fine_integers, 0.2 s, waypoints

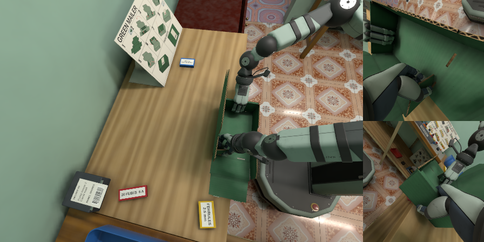R 552 -113 820, 1 1 -100, -2 100 1, 7, tips 13 37 102, 18 56 105, 3 57 105, -11 56 102. L 593 108 820, 35 45 -82, -13 89 44, 13, tips 14 -29 102, 17 -42 100, 1 -69 103, -11 -77 102. Base. Camera 671 290 1510, 16 -37 -92, -97 -23 -7
55157,-11269,81953,-312,31359,104,677,1297,3706,10232,1798,5619,10494,321,5667,10500,-1099,5629,10211,59277,10832,81997,-618,26845,6575,1338,1392,-2943,10214,1694,-4229,10006,92,-6853,10265,-1073,-7656,10246,0,0,0

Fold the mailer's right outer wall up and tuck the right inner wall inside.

55291,-11867,80596,-198,31408,22,0,1295,3822,10194,1704,5168,10389,305,5485,10458,-1089,5452,10163,59083,11096,80795,-494,26958,7199,55,1259,-4428,9633,1672,-2633,9048,40,-8587,10421,-1035,-7644,10248,-2,4,3
